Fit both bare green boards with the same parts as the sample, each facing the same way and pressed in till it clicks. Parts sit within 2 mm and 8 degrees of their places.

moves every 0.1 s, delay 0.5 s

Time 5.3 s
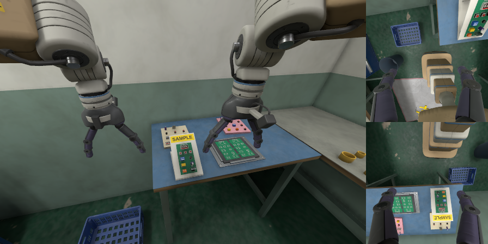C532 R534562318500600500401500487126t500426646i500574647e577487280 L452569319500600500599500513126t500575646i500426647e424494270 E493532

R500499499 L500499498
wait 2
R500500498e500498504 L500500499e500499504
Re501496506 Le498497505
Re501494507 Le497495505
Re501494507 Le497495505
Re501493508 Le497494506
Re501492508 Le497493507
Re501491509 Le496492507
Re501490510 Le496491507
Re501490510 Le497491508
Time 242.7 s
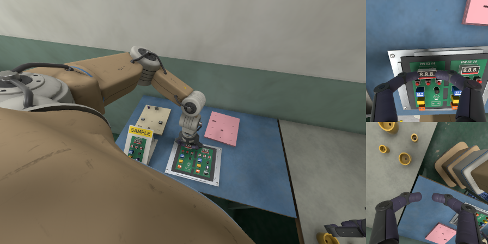C555 R605614243499600500401499486018t500482630i500517631e626522200 L507659320500600499597500476029t500524630i500477630e467560344 E540555

hold
L499499500
hold
hold
L499502499
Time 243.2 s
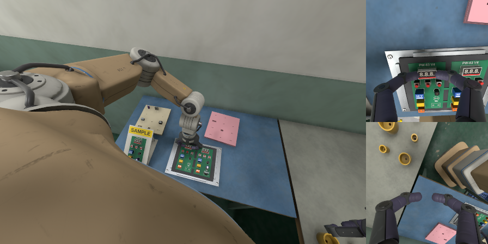C555 R605614243499600500401499486018t500482630i500517631e626522200 L507660320500600498597499476029t500524630i500477630e467561343 E540555

L499504499
L499505499
L498506499
L498506500
L498504500
L498501500
L498499500
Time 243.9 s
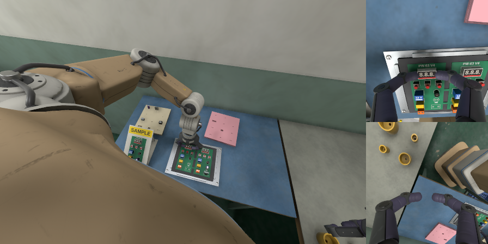C555 R605614243499600500401499486018t500482630i500517631e626522200 L507661320501600499597499476030t500523629i500477630e467562343 E540555

L498498500
hold
hold
hold
Lt500491496i500515493
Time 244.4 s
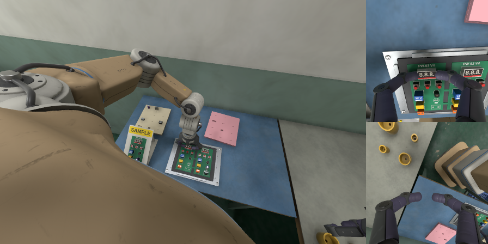C555 R605614243499600500401499486018t500482630i500517631e626522200 L507661320501600498597499476030t500523629i500477630e467562343 E540555

Lt500500499i500501500
Lt500502500i500498500
Lt500504500i500496500
Lt500505500i500494500
Lt500505500i500494500
Li500497500
Lt500501500
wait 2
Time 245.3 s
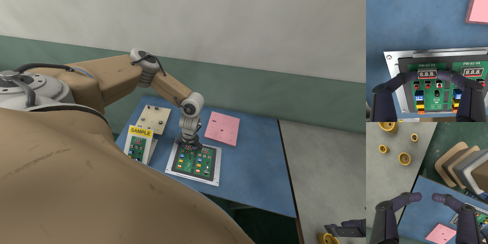C555 R605614243499600500401499486018t500482630i500517631e626522200 L507661320501600498597499476035t500527630i500474630e467562343 E540555

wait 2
L499493499e503493501
L499483499
L498478502500499500500
L494478505500496500500
L486483514500490500500
L475491526500482500500
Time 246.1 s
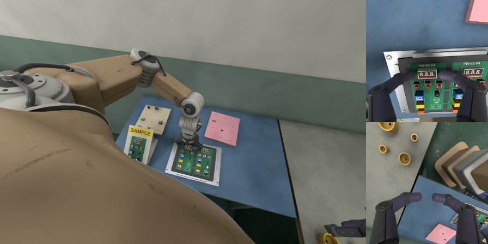C555 R605614243499600500401499486018t500482630i500517631e626522200 L507661320500600498597499476043t500531629i500470631e467561343 E540555

L463498538500474501500
L455500548500468501500
L452499552500466500500
L451499553501465500500
L450499552501464501500
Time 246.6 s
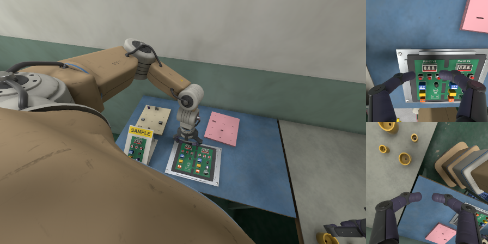C555 R605615243499600500401499486018t500482630i500517631e626522200 L503652324501600499599499487043t500531630i500470631e459555347 E540555

L452498551500465501500
L452498551500465500500
L451499553501464500500
L454499550501466501500
L458498546501469501500
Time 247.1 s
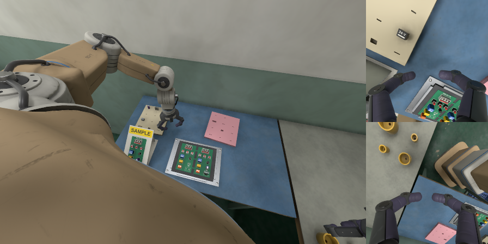C555 R605615243499600500401499486018t500482630i500517631e627522200 L479652350501600499589500546043t500531630i500470631e432551347 E540555

L466499537501475501500
L477502523501483501500
L487502512501490501500
L496500504
hold
